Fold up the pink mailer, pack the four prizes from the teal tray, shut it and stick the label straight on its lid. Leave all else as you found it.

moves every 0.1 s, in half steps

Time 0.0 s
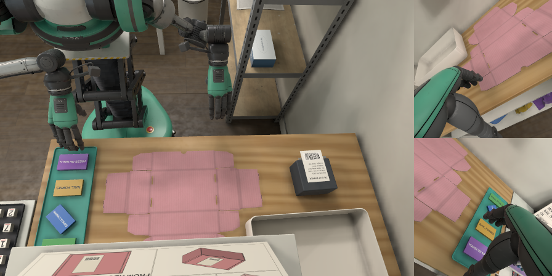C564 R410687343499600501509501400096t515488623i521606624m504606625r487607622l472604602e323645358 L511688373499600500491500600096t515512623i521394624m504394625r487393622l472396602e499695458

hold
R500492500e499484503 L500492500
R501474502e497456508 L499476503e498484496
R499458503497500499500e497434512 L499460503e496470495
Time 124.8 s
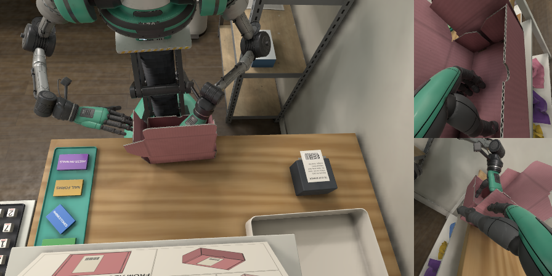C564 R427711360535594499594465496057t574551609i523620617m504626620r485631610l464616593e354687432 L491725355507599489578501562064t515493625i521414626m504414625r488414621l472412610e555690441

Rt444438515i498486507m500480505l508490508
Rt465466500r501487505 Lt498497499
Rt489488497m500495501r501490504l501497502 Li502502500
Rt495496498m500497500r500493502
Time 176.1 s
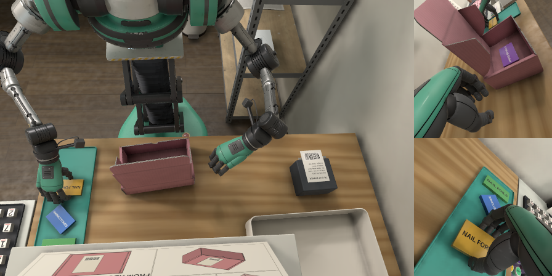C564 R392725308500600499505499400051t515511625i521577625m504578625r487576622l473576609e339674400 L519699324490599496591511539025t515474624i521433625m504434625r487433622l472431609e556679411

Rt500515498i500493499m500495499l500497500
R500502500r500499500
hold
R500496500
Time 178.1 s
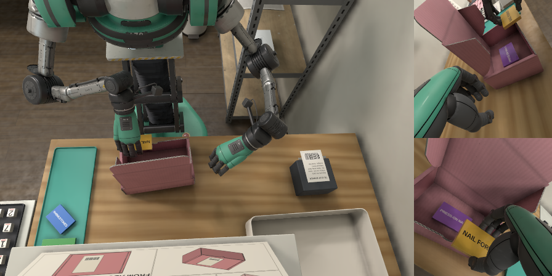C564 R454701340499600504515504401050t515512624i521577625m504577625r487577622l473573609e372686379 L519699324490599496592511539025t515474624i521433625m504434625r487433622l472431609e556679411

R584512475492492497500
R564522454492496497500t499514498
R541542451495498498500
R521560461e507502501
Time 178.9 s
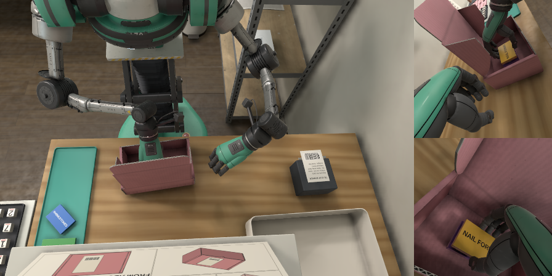C564 R468722327500600499518499402050t515512624i521577625m504577625r487577622l473573609e383688377 L519699324490599496592511539025t515474624i521433625m504434625r487433622l472431609e556679411

R497518499
R498506501t500510500i500495500m500497500
Rt500504500i500498500m500499500r500499500
Rt500499500i500501500m500501500r500501500l500501500
Rt500499500i500501500m500501500r500502500l500502500
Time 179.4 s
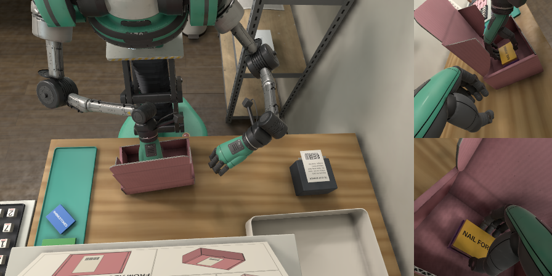C564 R468723327500600499518498402052t515510624i521578625m504578625r487577622l473573609e383689378 L519699324490599496591511539025t515474624i521433625m504434625r487433622l472431609e556679411

Rt500499500i500502500m500502500r500503500l500503500
Rt500498500i500503500m500503500r500503500l500503500
Rt500495500i500507500m500507500r500507500l500507500
Rt500494500i500509500m500509500r500509500l500515499
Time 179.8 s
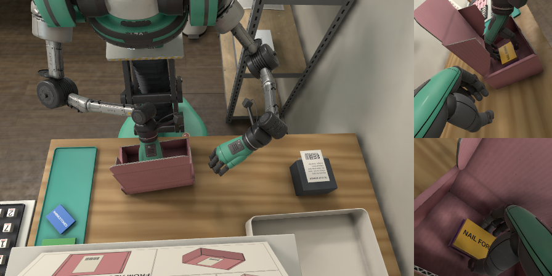C564 R468723327500600499518499402059t515508624i521582625m504582625r487582622l473578610e383689378 L519699324490599496591511539025t515474624i521433625m504434625r487433622l472431609e556679411

Rt500497500
hold
hold
hold
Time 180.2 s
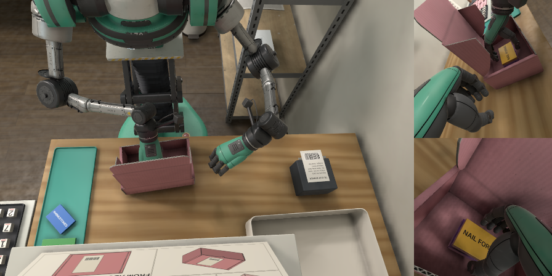C564 R468723327500600499518499402069t515505624i521588625m504588625r487589622l473591608e383689378 L519699324490599496591511539025t515474624i521433625m504434625r487433622l472431609e556679411

R500468504
R498434510
R492414524
R482412540503500501500
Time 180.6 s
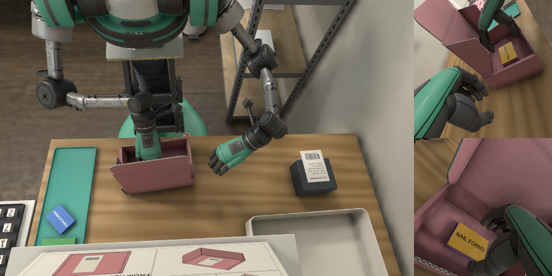C564 R466709331501600499517499402069t515505624i521588625m504589625r487589622l473591608e383687377 L519699324490599496591511539025t515474624i521433625m504434625r487433622l472431609e556679411

R458432556505500502500e476492496
R434458561510502502500e451496513
R406482536510510502500e432496524
R391492504510516502500
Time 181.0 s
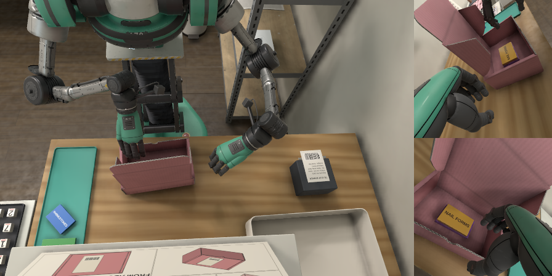C564 R451701340500600504513504401069t515505624i521588625m504589625r487589622l473591609e373686379 L519699324490599496591511539025t515474624i521433625m504434625r487433622l472431609e556679411

R384500485512518501500
R384500476510518502500
R385502473510520502500
R388502470507522501500i500501500m500501500r500501500l500501500
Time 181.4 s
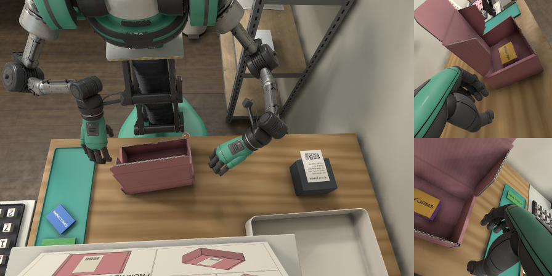C564 R426701335501599512498512401069t515505624i521588625m504589625r487589622l473591608e356683387 L519699324490599496591511539025t515474624i521433625m504434625r487433622l472431609e556679411

R402508449504526503500t500499500e449472523
R419514428499532503500e475478503
R435520411495536503500
R448524401493536503500
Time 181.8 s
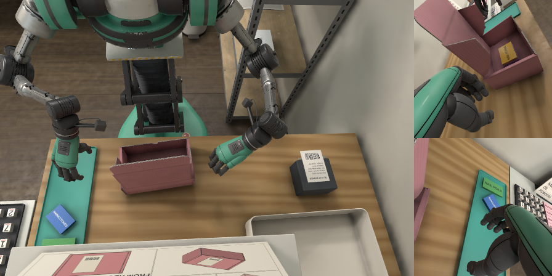C564 R409705319502599510475510404070t515504624i521589625m504589625r487589622l473592608e349678389 L519699324490599496591511539025t515474624i521433625m504434625r487433622l472431609e556679411

R453524398491538504500
R454526400491538504500
R456526399491538504500
R456526399489538505500
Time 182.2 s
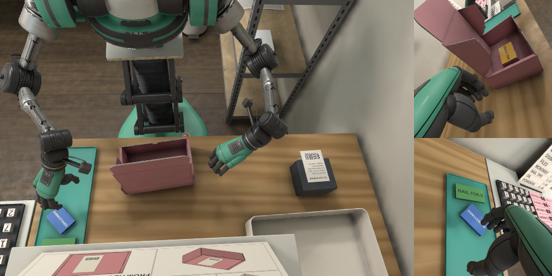C564 R398710296501600504448504415070t515504624i521589625m504589625r487590622l473592608e357679382 L519699324490599496592511539025t515474624i521433625m504434625r487433622l472431609e556679411

R457530401489536505500
R462530412491532504500
R478520446495520503500
hold
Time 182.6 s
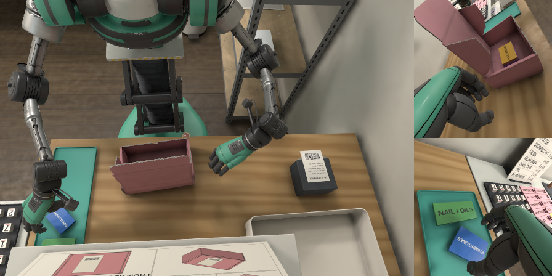C564 R391716281500600500433500426070t515504624i521589625m504589625r487590622l473592608e366678374 L519699324490599496592511539025t515474624i521433625m504434625r487433622l472431609e556679411

hold
hold
R500500500498500501500
hold
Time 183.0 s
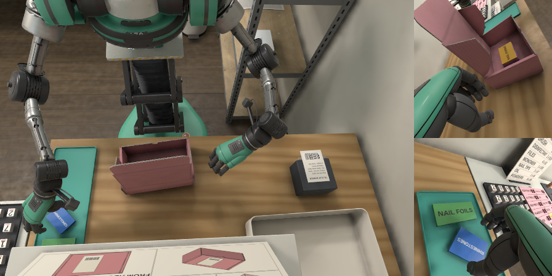C564 R391716281499600499433499426070t515504624i521589625m504589625r487590622l473592608e366678374 L519699324490599496591511539025t515474624i521433625m504434625r487433622l472431609e556679411

R500512500
R498534501500498500500
R496546502e497506508
R498544501
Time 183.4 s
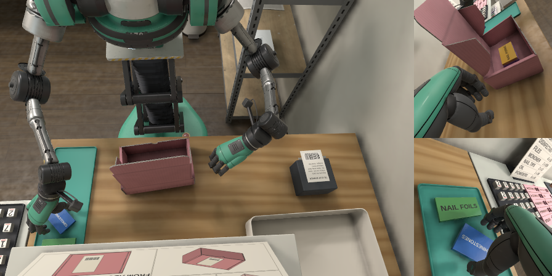C564 R391723281499600499434499425070t515504624i521589625m504589625r487590622l473592608e366679375 L519699324490599496591511539025t515474624i521433625m504434625r487433622l472431609e556679411

R498528501
R501512502
hold
hold
Rt500506500i500494500m500494500r500495500l500495501
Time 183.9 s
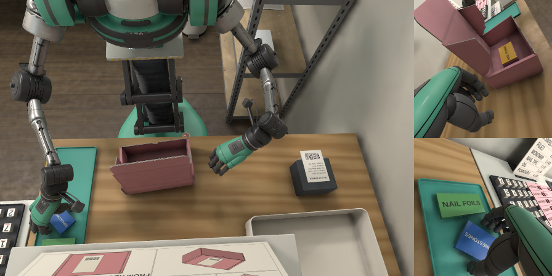C564 R391726281499600499434499425070t515504624i521589625m504589625r487590622l473592608e366680376 L519699324490599496591511539025t515474624i521433625m504434625r487433622l472431609e556679411

Rt500512500i500489500m500489500r500489500l500489501
Rt500512500i500488500m500488500r500488500l500488500
Rt500512500i500490500m500490500r500490500l500490500
Rt500499500i499500500m500499500l500496500
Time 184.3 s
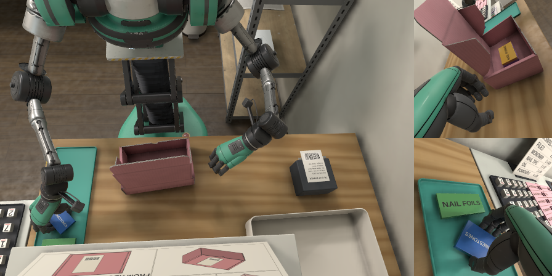C564 R391725282499600499434499425052t515512624i521578626m504578625r487578622l473578609e366680376 L519699324490599496591511539025t515474624i521433625m504434625r487433622l472431609e556679411

Rt501504500i500499500r500499500l500498500
Rt501510499i500497499m500500499r500499500
Rt501514499i500494499m500497499r500497499
Rr501497499
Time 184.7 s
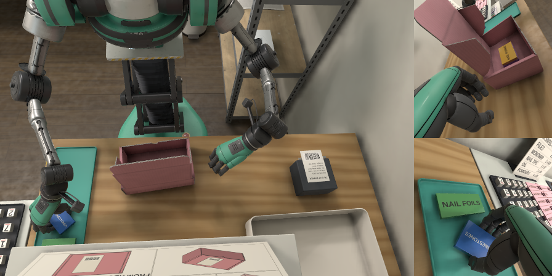C564 R391725282499600499434499425051t515512624i521578625m504579625r487578622l473576609e366680376 L519699324490599496591511539025t515474624i521433625m504434625r487433622l472431609e556679411

Rt500514498i500492499m500495499l500498500
hold
Rr500498500
hold
R501482502t500514499
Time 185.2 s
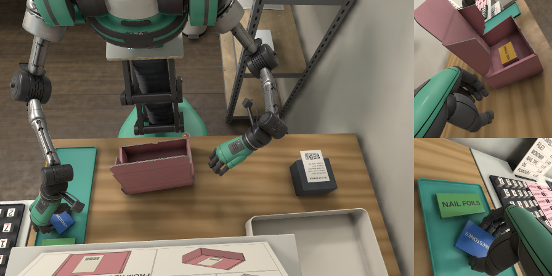C564 R391726281499600499434499425050t515513624i521577625m504578625r487577622l473575609e366680376 L519699324490599496591511539025t515474624i521433625m504434625r487433622l472431609e556679411

R502448504500498500500
R510430522502492499500
R527440556504480498500
R538456584507470497500
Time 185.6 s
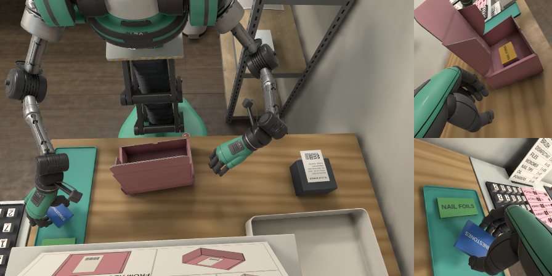C564 R394714287500600500439500421050t515513624i521578625m504578625r487577622l473575609e362679377 L519699324490599496591511539025t515474624i521433625m504434625r487433622l472431609e556679411

R544466596510464497500e452500539
R546472600510462497500e456496537
R549476601510462497500e462498536
R549476601509464496500e466498532
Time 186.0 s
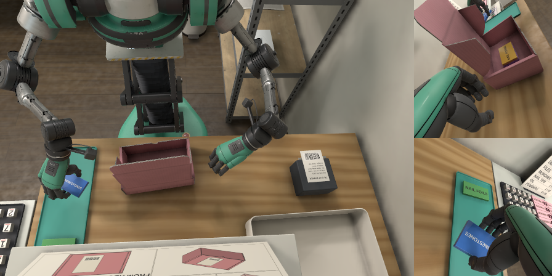C564 R404707308501600506463506407050t515513624i521578625m504578625r487577622l473575609e353679386 L519699324490599496591511539025t515474624i521433625m504434625r487433622l472431609e556679411

R549476601509464496500
R554476598510462497500
R566478590508464498500
R582486574504468498500
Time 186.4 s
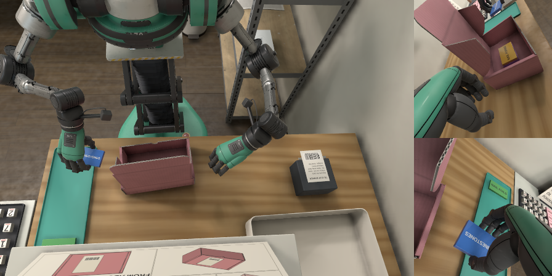C564 R416702329500599511489511401050t515513624i521578625m504578625r487577622l473575609e349679390 L519699324490599496592511539025t515474624i521433625m504434625r487433622l472431609e556679411

R598492551499474498500
R605496534495478498500
R608500526495480498500
R609500523493482499500
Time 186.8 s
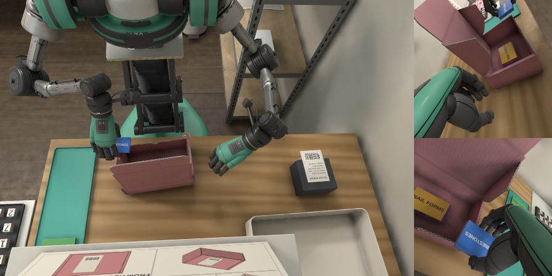C564 R438701338500600508506508401050t515513624i521578625m504578625r487577622l473575609e362685384 L519699324490599496592511539025t515474624i521433625m504434625r487433622l472431609e556679411

R610500520493482499500e578512464
R603504506493486499500e572504470
R587512478492490497500e564500476
R569524458492494497500e549500483
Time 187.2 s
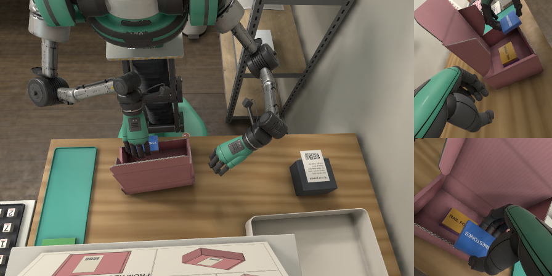C564 R460702338499600502517502401050t515513624i521578625m504578625r487577622l473575609e378686377 L519699324490599496591511539025t515474624i521433625m504434625r487433622l472431609e556679411

R549540450493498499500e532502489
R530554452495500498500
R515568462
R504566476
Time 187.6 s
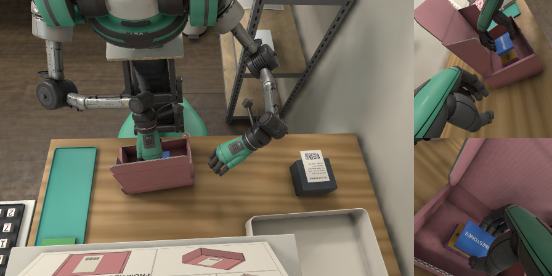C564 R468713328499600499518499402050t515513624i521578625m504578625r487577622l473575609e384687376 L519699324490599496592511539025t515474624i521433625m504434625r487433622l472431609e556679411

R497550490t499514498m501496500
R496530495
hold
R497504499t500507500i500496500m500498500r500499500
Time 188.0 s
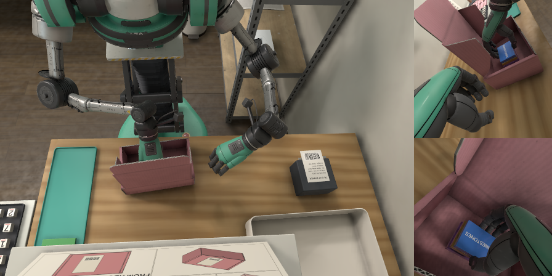C564 R468720327500600499518499402050t515513624i521577625m504578625r487578622l473575609e383688378 L519699324490599496592511539025t515474624i521433625m504434625r487433622l472431609e556679411

Rt501500500i500501500m499500500r500499500
Rt500499500m499501500r500501500l500501500
Rt500499500i500502500m500502500r500502500l500502500
R498502501t500499500i500502500m500503500r500503500l500503500
Rt500498500i500503500m500503500r500503500l500504500
